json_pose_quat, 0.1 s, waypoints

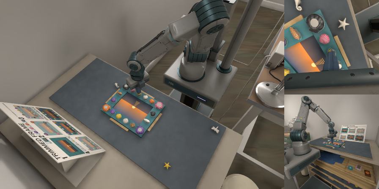R 366 -162 59, 1 0 -100, -93 36 -1, 0. Base. Camera 817 228 864, -45 -37 -82, -59 81 -4
{"arm": {"position": [0.366, -0.162, 0.059], "rotation": [0.004, -0.568, 0.823, -0.002], "gripper": 0.000}, "base": [0.000, 0.000, 0.000]}

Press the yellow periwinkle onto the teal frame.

{"arm": {"position": [0.366, -0.162, 0.064], "rotation": [0.004, -0.568, 0.823, -0.001]}}
